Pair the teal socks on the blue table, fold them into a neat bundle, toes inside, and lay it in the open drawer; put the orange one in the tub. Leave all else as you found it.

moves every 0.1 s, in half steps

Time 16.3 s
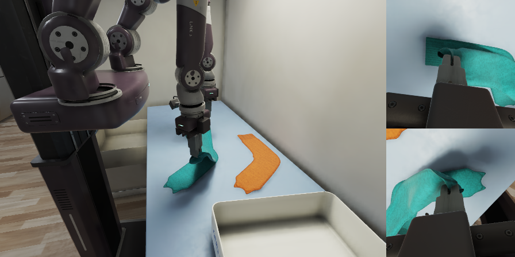C526 R502581370505600501436505423002e495453368 L516580447500600500530500405002e496456447

L499500501
hold
hold
hold
R486516503 L486514503
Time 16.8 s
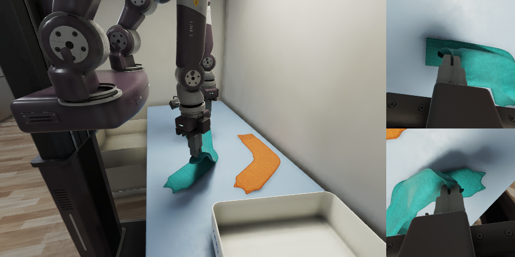C526 R502581370505600501436505423002e495453368 L516581447500600500530500405002e496456447

R473532507 L472532505
R465546509501500499500 L463548508
R459558512 L457556511
R457566511 L459562509e531556509
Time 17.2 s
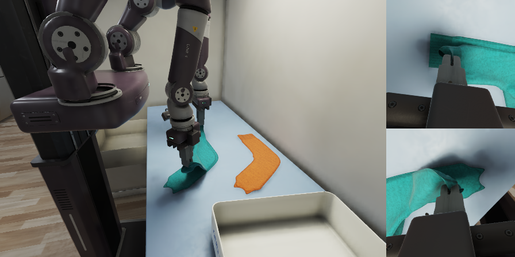C526 R495591372506600502436505423002e499463374 L508591449500600500530500405002e500464448

R463564508 L462564509e537562506
R472556505 L470556507
R479546504 L479546504
R484532501 L486532503
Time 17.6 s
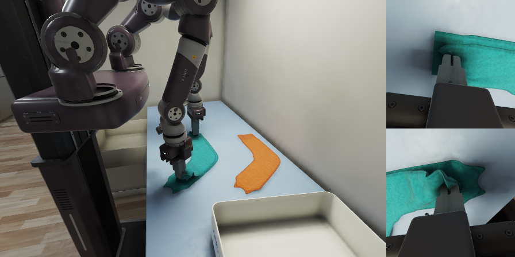C526 R488604374506600502436505424002e502478380 L502603450500600500530500405002e506476449

R489522497501500499524 L490522504500500500515
R487510490 L493512507
R483502483500500500540 L494502511500500500532
R482498479 L496498515
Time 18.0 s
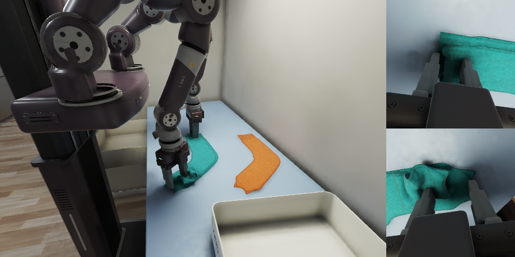C526 R485607371506600502436506424054e503483378 L500607452500600500530500404034e507480451

R482500479 L494496517
R486506486 L494484514
R494510494 L496472510
R499512499 L494464508
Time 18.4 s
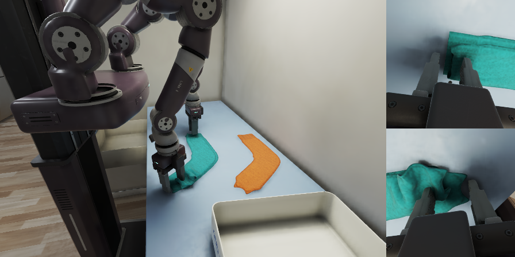C526 R483608369506600502436506424054e504485375 L500603455500600500530499404034e505477455

R500512500 L494462511
R499508501 L496476507
L499492501
hold
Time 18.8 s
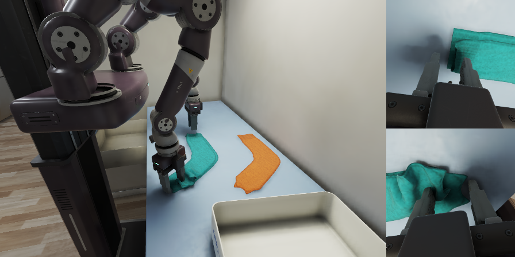C526 R483609369506600502436505423054e504486375 L499599456500600500530500404034e503472456

hold
R504506507500500500482 L493496518500500500503
R510506513500500500464 L485494539500500500508
R507506513 L481494558
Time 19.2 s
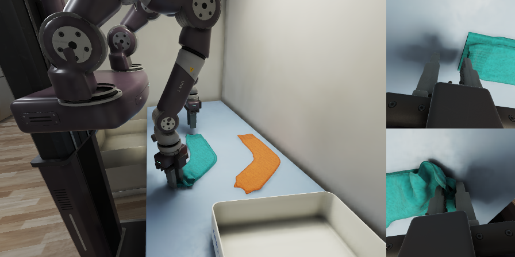C526 R485609370507600503436506423018e504485377 L498598461500600499530499405034e503471461

R507506513499500501491 L478492569501500499513
R513506516500500500491 L476490573
R511506514501500501495 L476490570501500501503
R507506510 L479492559501500501500
